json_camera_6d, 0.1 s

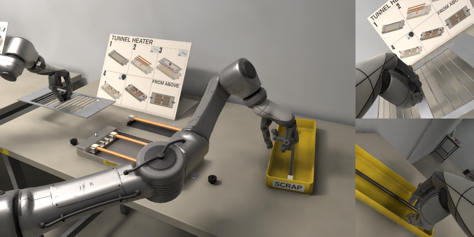R 280 74 972, 6 89 46, 94 10 -33, 20, tips 15 32 135, 25 69 136, 6 69 135, -11 43 72. L -428 -82 1296, 10 89 44, -54 42 -73, 11, tips 16 -37 133, 26 -63 135, 6 -66 135, -11 -42 62. Base. Camera 605, -6 -89 -46
{"right": {"position": [0.280, 0.074, 0.972], "rotation": [0.340, -0.452, 0.825, 0.938, 0.104, -0.330], "gripper": 0.020, "thumb": [0.015, 0.032, 0.135], "index": [0.025, 0.069, 0.136], "middle": [0.006, 0.069, 0.135], "ring": [-0.011, 0.043, 0.072]}, "left": {"position": [-0.428, -0.082, 1.296], "rotation": [0.838, 0.162, -0.521, -0.536, 0.418, -0.733], "gripper": 0.011, "thumb": [0.016, -0.037, 0.133], "index": [0.026, -0.063, 0.135], "middle": [0.006, -0.066, 0.135], "ring": [-0.011, -0.042, 0.062]}, "base": [0.000, 0.000, 0.000]}

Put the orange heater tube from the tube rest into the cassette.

{"right": {"position": [0.282, 0.076, 0.977], "rotation": [0.341, -0.449, 0.826, 0.938, 0.105, -0.330], "gripper": 0.021, "thumb": [0.016, 0.032, 0.135], "index": [0.025, 0.069, 0.136], "middle": [0.006, 0.069, 0.136], "ring": [-0.011, 0.043, 0.072]}, "left": {"position": [-0.425, -0.081, 1.300], "rotation": [0.838, 0.163, -0.521, -0.537, 0.415, -0.734], "gripper": 0.000, "thumb": [0.013, -0.050, 0.129], "index": [0.025, -0.057, 0.133], "middle": [0.007, -0.059, 0.132], "ring": [-0.011, -0.043, 0.062]}, "base": [-0.016, 0.005, 0.001]}
